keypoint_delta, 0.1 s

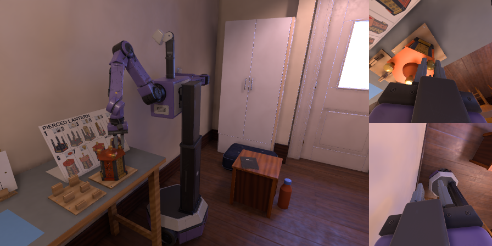R -134 435 1996, 0 100 0, 100 0 -8, 36. L -331 463 956, 0 100 0, 97 0 26, 20. Base. Camera 607, 0 33 94, 100 -1 0

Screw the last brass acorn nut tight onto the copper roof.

L500500500481500489519500510
